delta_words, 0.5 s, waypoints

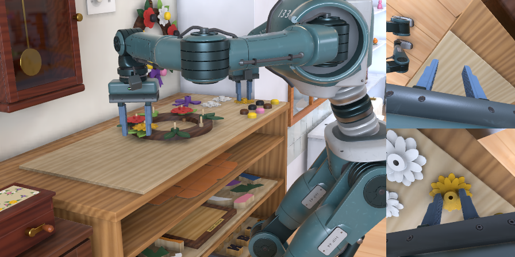R 183 465 1997, 0 100 0, 94 0 34, 32. L -147 347 1185, 0 100 0, -100 0 6, 46. Base. Camera 492, -1 28 96, 100 4 0

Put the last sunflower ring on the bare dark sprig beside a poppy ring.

R up 4 tipaway 0 close 31 L right 0 tipaway 0 B500500500
